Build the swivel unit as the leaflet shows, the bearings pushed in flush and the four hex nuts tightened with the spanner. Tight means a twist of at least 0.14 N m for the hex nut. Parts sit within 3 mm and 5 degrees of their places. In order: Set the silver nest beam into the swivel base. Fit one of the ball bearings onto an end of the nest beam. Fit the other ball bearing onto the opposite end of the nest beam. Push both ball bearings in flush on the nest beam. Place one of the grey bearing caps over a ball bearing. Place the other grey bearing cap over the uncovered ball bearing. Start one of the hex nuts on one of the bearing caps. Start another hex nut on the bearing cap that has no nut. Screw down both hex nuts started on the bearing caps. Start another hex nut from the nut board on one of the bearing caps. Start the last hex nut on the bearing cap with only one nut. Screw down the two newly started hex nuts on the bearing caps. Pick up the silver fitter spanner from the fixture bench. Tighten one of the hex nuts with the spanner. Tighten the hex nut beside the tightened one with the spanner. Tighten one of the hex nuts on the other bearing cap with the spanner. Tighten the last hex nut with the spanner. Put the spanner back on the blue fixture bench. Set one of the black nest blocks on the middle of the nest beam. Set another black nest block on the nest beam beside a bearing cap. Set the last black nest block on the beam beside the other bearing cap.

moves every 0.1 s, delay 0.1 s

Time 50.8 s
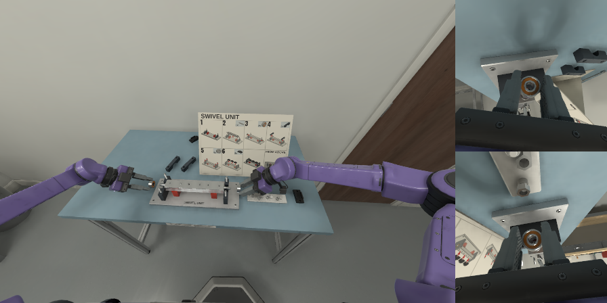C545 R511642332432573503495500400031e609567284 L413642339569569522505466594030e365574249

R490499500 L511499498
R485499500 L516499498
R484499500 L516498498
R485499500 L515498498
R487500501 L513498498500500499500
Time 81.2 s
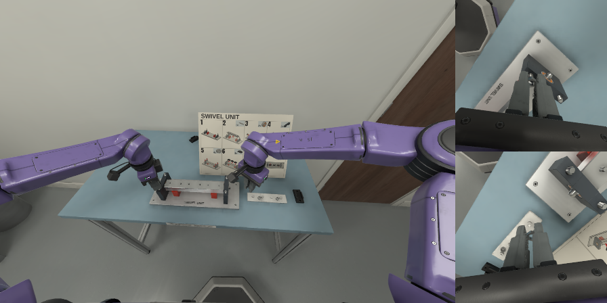C545 R516628327500600500421500561012e587544292 L428629328500600500455500589012e374557267

R457485494500440500500
R459493494500442500500
R463503495500448500500
R474514497500462500500
R485521499500478501500
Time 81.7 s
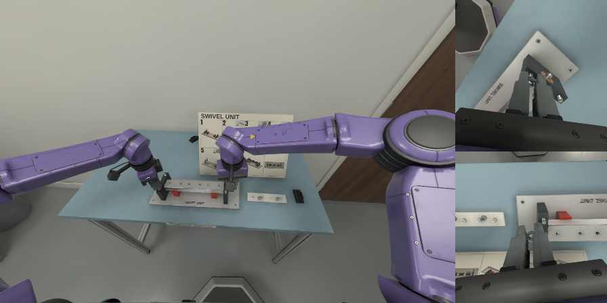C545 R499623324501600500402501481012e573543296 L428629328500600500455500589012e374557267

R495518499
hold
hold
hold
hold
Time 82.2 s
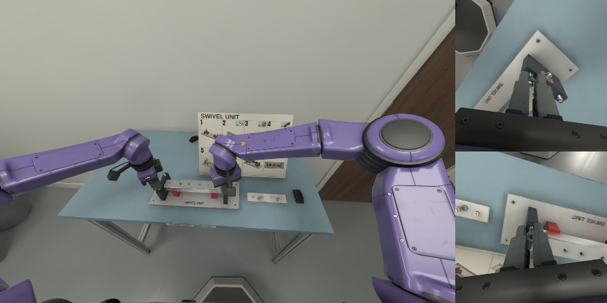C545 R495629324500600500407500463012e570546298 L428629328500600500455500589012e374557266

hold
R500502500 L500503500
R501505500500499499500 L500505499
R501507500 L500508499
R500508500 L500508499
R500507500500500500500 L500508500
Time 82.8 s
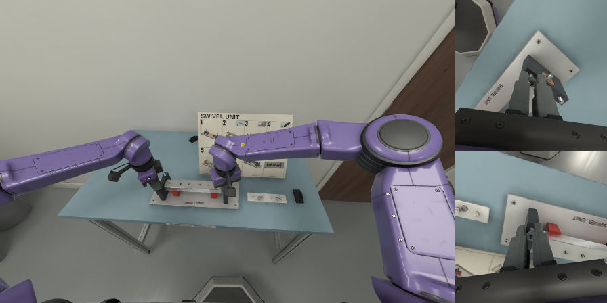C545 R495630324500600500407500462012e569546298 L428630328500600500455500589012e374558267

R500507500 L500507500
R500505500
hold
L500503500500499500500
hold
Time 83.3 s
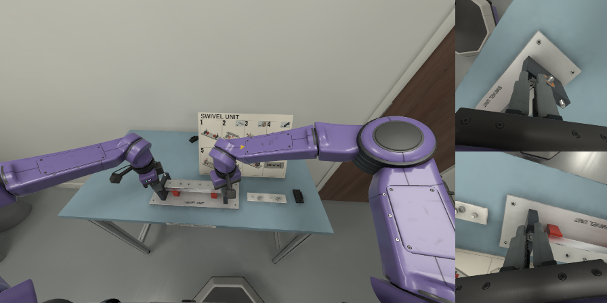C545 R495632324500600500407500462012e569547299 L428632328500600500455500589012e374558267

hold
hold
R499502500500523500500 L500503500500523500500
R498502500500547500500e497498500 L500503500500545500500
R497502500500566500500 L500502500500564500500
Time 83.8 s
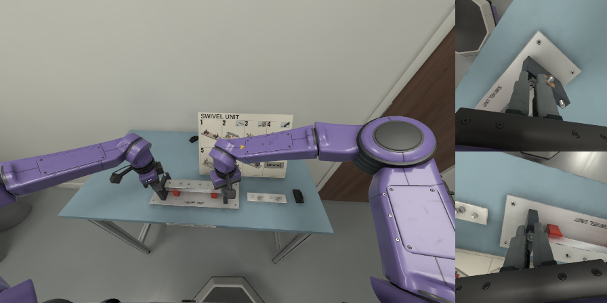C545 R495632324500600500406500466012e569547299 L428632328500600500458500591012e374558267

R497502500500572500500 L500502500500569500500
R497501501500573500500 L500502500500571500500
R497501501500574500500 L500502501500571501500
R498501502500573500500 L500502501500571501500
R498501502500573500500e497500500 L500502501500571501500
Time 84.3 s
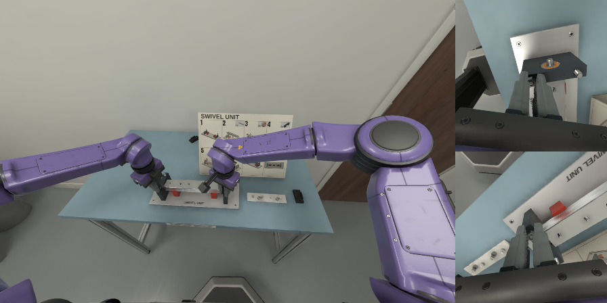C545 R494633324501600500420501560012e568547299 L428632329500600500550499587012e374556267

R498501503500573500500 L500501501500571500500
R499501503500573500500 L500501500500571500500
R499501503500573500500 L500501500500571500500
R500501503501573500500e499498499 L500501500500571500500
R500500503501573500500 L500501500500570501500
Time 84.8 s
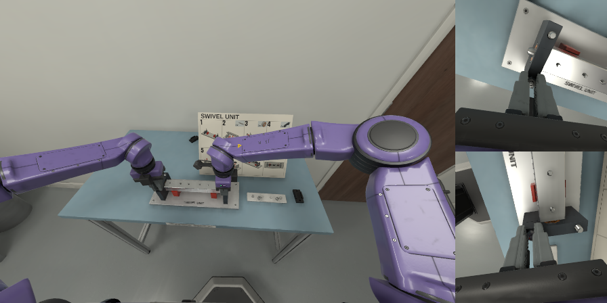C545 R494632325501600500502500600012e567547299 L428632329500600500599500514012e375554267

R501500503501573500500 L500501500500570501500
R501500502500572500500 L500501500500570500500
R502500502500572500500 L500501500500570500500
R502500502500573500500 L500501500500570500500
R502500501501573500500e501495498 L500501500500570500500
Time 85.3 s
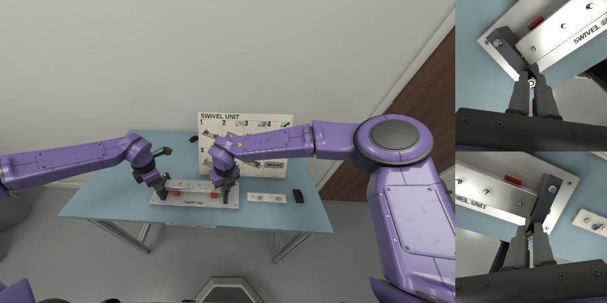C545 R494632326500600499592500538012e567547299 L428632329500600500556500417012e376552268

R502500501501573499500 L500501500500570500500
R502500500500573499500 L500501500500570500500
R502500499500573500500 L500501500500570500500
R502500499500573500500 L500501500500570500500
R501500499500573500500 L500501500500570500500
